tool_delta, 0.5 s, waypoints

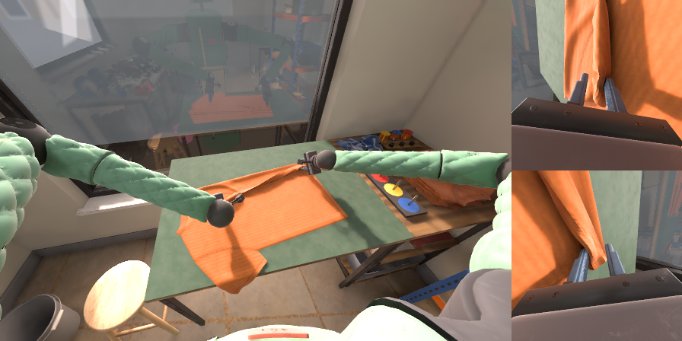R 252 643 722, -24 71 67, -23 -71 67, 31. L -161 638 458, -24 71 66, 24 70 -67, 30. Base. Head -12 43. Camera 680, 0 69 72, 100 0 0

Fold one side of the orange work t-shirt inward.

R500503498500500500499 L500497498501500500499 B500500500 E500500
